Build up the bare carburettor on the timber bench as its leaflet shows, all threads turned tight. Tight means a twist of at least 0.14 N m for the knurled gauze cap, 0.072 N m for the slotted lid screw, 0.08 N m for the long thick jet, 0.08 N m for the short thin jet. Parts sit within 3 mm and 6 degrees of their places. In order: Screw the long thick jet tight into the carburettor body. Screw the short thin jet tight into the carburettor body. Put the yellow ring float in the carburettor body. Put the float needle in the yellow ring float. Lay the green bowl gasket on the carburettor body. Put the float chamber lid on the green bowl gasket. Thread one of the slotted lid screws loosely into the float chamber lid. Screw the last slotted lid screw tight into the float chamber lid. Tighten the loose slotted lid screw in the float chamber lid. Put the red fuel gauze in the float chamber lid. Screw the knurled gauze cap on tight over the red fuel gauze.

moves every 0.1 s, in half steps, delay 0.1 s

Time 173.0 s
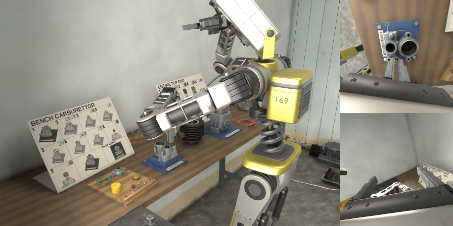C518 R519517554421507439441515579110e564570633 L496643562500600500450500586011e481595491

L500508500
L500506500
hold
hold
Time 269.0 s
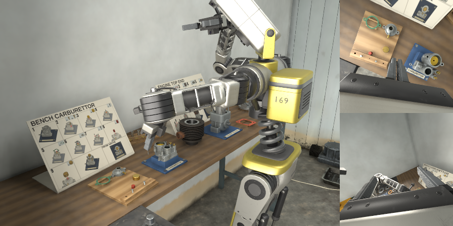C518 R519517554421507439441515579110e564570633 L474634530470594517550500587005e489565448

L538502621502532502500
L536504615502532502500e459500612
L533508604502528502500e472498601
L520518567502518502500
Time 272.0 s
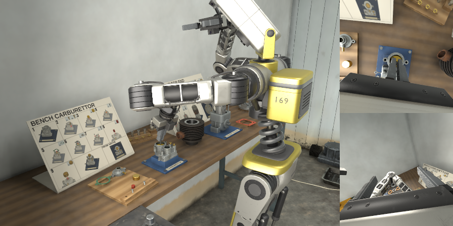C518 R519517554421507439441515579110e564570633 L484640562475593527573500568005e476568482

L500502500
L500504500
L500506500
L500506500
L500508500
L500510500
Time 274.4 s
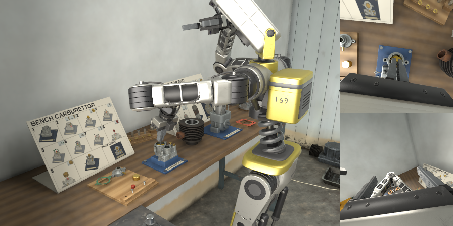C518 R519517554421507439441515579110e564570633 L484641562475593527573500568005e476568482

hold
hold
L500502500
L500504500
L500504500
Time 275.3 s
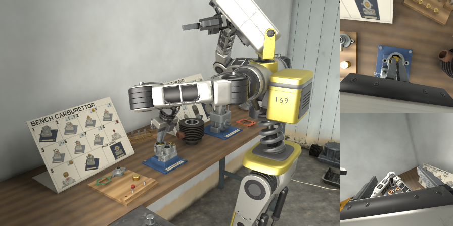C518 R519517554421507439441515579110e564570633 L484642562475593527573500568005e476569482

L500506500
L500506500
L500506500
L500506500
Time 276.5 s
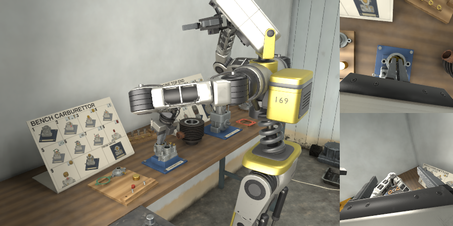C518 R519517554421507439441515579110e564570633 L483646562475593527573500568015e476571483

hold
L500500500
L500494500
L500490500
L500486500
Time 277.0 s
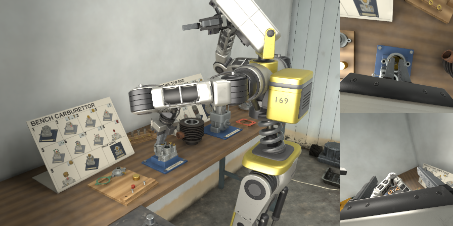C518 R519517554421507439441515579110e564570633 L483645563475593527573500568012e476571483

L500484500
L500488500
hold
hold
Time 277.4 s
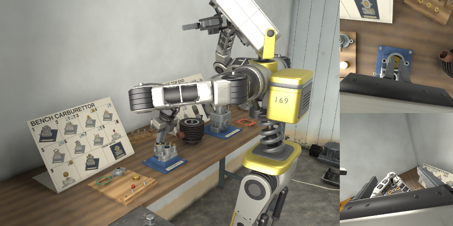C518 R519517554421507439441515579110e564570633 L484642563475593527573500568012e476570482

L500488500500500500510
L496478496502498500500
L476480480501482492500
L453490462503462484500e507486459
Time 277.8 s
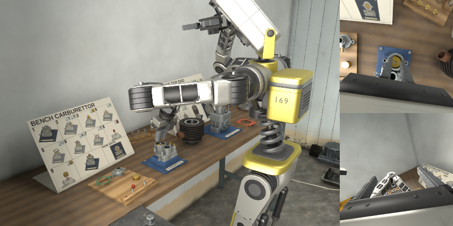C518 R520517554421507439441515579110e564570633 L483640562475593527571499570022e476568479

L431496445504444478500
L418500433504432474500
L412502427502426474500
L410502427500426474500
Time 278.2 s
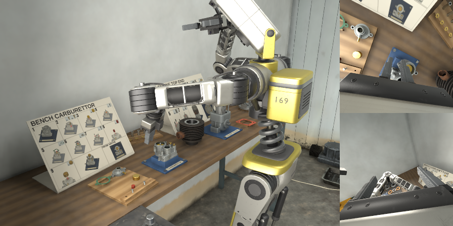C518 R519517554421507439441515579110e564570633 L467639549481596520533487594022e479567467

L410502427500426476500
L410502427498424478500
L412506427494422480500e500494498
L416514433493420483500
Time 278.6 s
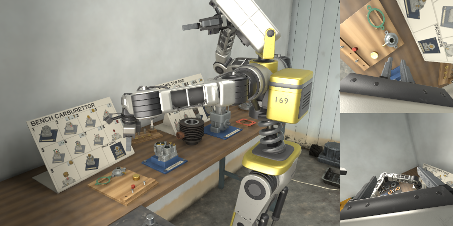C518 R519517554421507439441515579110e564570633 L449639535490599512481486597022e481568463

L433538447491422485500
L457564463491428487500
L478560480493450493500
L493540493496472496500
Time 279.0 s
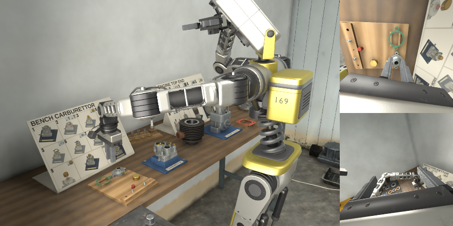C518 R519517554421507439441515579110e564570633 L434649522499600502425498566022e479571469

L500518498498488500500
L502506500
hold
L500500500
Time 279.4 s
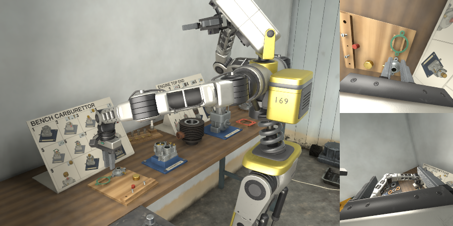C518 R519517554421507439441515579110e564570633 L434653522500600500420499560022e478572470

hold
hold
L500512502500500500497
L500524502500500498497
L498530500
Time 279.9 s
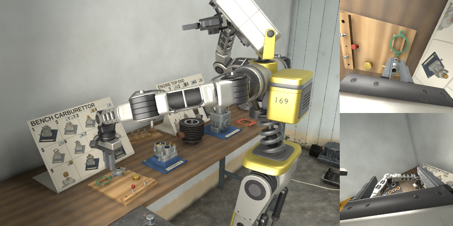C518 R520517554421507439441515579110e564570633 L434655522500600500420500560019e478573470

L498532500
L500532500
L502530500
L500522500
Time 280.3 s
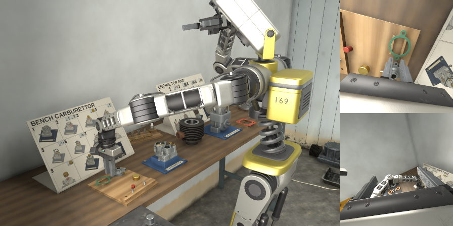C518 R519517554421507439441515579110e564570633 L434661522501600500420500560019e478576473

L500514500
hold
hold
hold
L500500500500500500494
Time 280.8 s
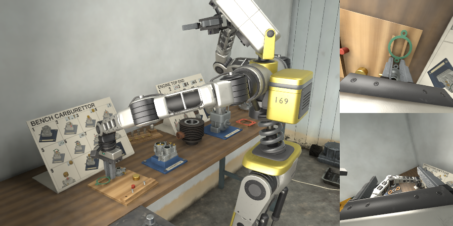C518 R519517554421507439441515579110e564570633 L434664522500600500420500560019e478577474

hold
hold
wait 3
L500488500
L500474500
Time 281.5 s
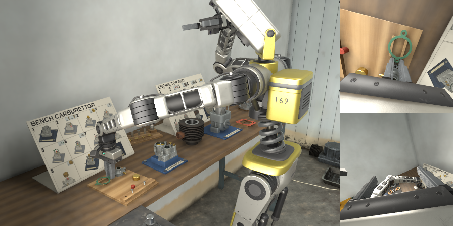C518 R519517554421507439441515579110e564570633 L434664522500600500420500560014e478577474

L502450502500502500500
L508430505
L524416520500502500500
L545416538500504500500
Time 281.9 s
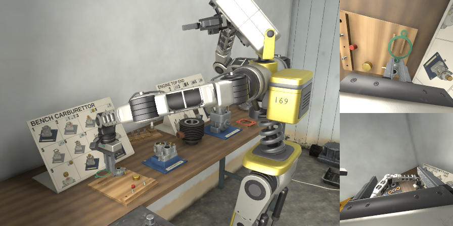C518 R519517554421507439441515579110e564570633 L436651523500600500421500561014e478571469

L567440557498504500500e498472502
L582470569498504500500e494480519
L588490575
L590498575500502498500
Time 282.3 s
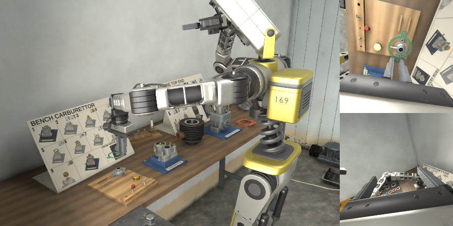C518 R520517554421507439441515579110e564570633 L449640534499600500422500563014e478567471

L590500575502504498500
L590500575
L591500577500504500500
L591500577e494498575
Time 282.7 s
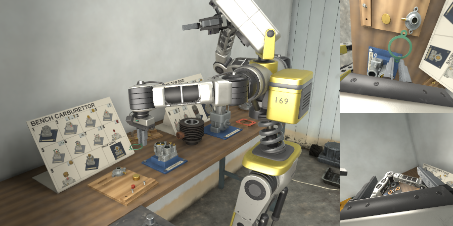C518 R519517554421507439441515579110e564570633 L468640551500600500424500565014e476568481

L586500571500502500500
L575502562500502500500
L552510542502502498500
L526516522502502498500
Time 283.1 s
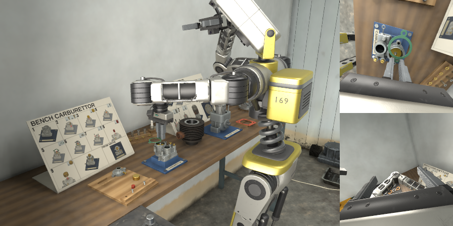C518 R520517554421507439441515579110e564570633 L487640566499600499425500566014e475568497

L509512509
L502506502
hold
hold
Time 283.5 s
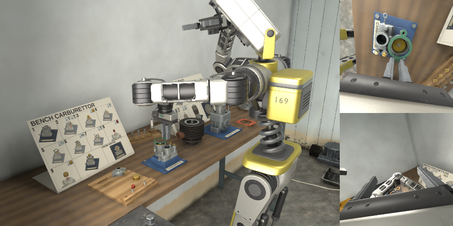C518 R519517554421507439441515579110e564570633 L491643569500600500426500567014e476570501

hold
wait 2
L500508500
L500516500
L500516500
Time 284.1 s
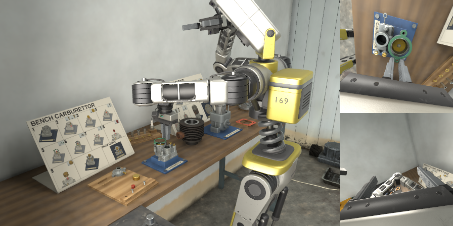C518 R519517554421507439441515579110e564570633 L491643569500600500426500567014e476570501

L500510502
hold
L500502500
hold
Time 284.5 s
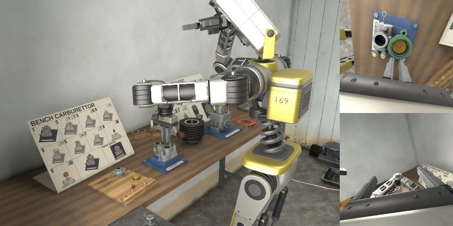C518 R519517554421507439441515579110e564570633 L491646569500600500426500567014e476571501

hold
hold
L500500500500502500506
hold
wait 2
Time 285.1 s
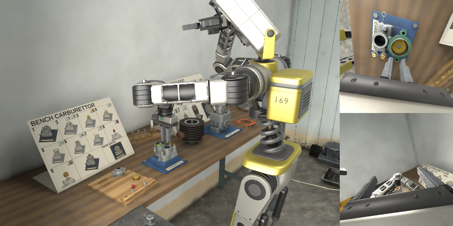C518 R519517554421507439441515579110e564570633 L491646569500600500426500568020e476571501

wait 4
L500488500500500500528
L498476498500502502500
L481474484500512504500
L461478465501526508500
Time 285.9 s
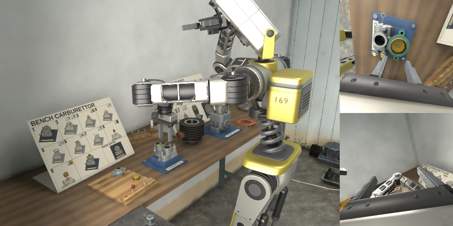C518 R519517554421507439441515579110e564570633 L489642568499600501429499571048e475569499

L437490447503540514500
L420498436503552518500e499484418
L412498429504556520500e505482415
L412498429502558520500
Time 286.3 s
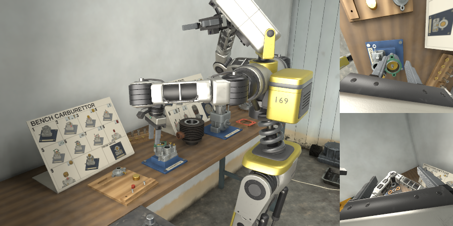C518 R519517554421507439441515579110e564570633 L475641557489599505454491588048e475567487

L414500429498558522500
L414500429496556524500
L414502429494558527500
L416512433492558527500
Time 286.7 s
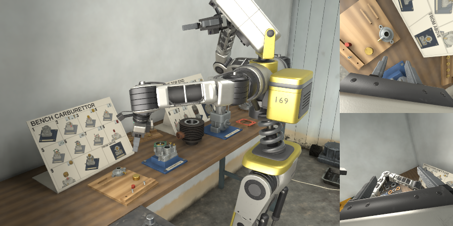C518 R519517554421507439441515579110e564570633 L456640541476596512498487599048e478565469

L434538449490556527500
L455558468490550525500e507512485
L479554484492536519500
L492536495495520510500
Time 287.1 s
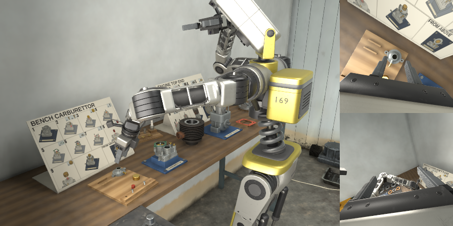C518 R519517554421507439441515579110e564570633 L443650531464592517538498593048e482567459

L500518500
L500506500
hold
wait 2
L496510504500498500500
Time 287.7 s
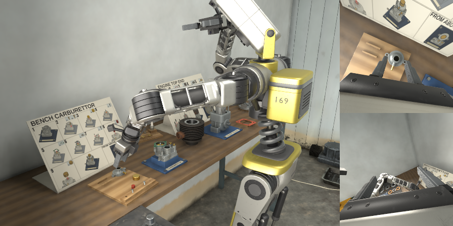C518 R519517554421507439441515579110e564570633 L443653530462591518543500590048e482569460

L493520507
L490526505500498500500
L488524503
L492518505
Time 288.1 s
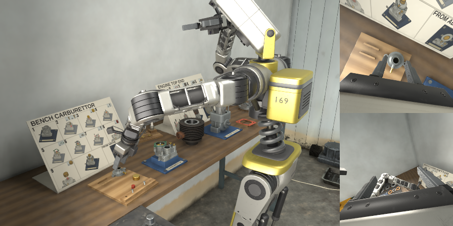C518 R519517554421507439441515579110e564570633 L441657531462591517542500591048e481570462

L496510502
L498504500
hold
hold
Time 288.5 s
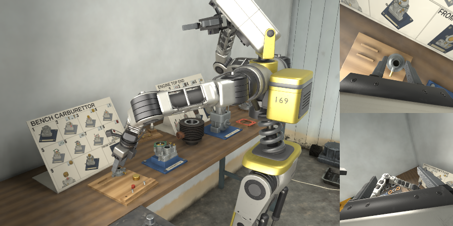C518 R519517554421507439441515579110e564570633 L440659532462591517542500591048e480571464

L500500500500498500460
L500500500500498500460
L500500500500500500460
hold
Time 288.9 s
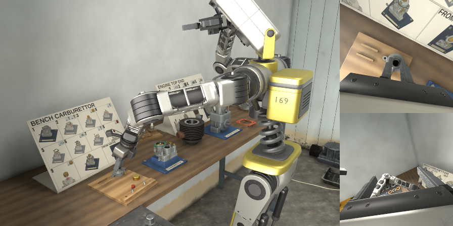C518 R519517554421507439441515579110e564570633 L440659532461591517541500591021e480572464

hold
hold
L500488500
L500474500
L500452502
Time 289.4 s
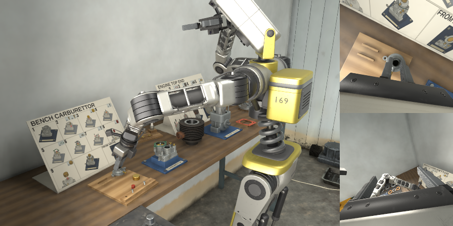C518 R519517554421507439441515579110e564570633 L440658532462591517541500591021e480571464

L504434504500502500500
L517420513500506500500e506468479
L534412523500506500500e507470487
L557428539500506500500e499478506
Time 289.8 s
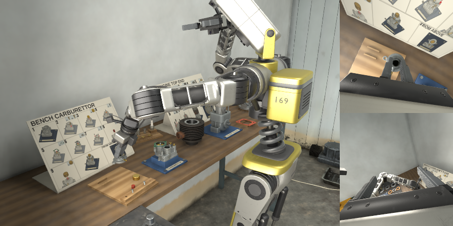C518 R519517554421507439441515579110e564570633 L443642534462591518544500590021e482566460

L575456552500506500500e490484525
L585480561500506500500e483494540
L589494563500504500500e479496558
L590498565500504500500
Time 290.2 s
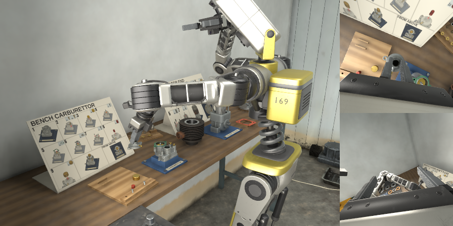C518 R519517554421507439441515579110e564570633 L459634546462591520547500588021e480563464

L589500563500506500500
L585502559500506498500
L573502552502504498500
L549510534e494502551
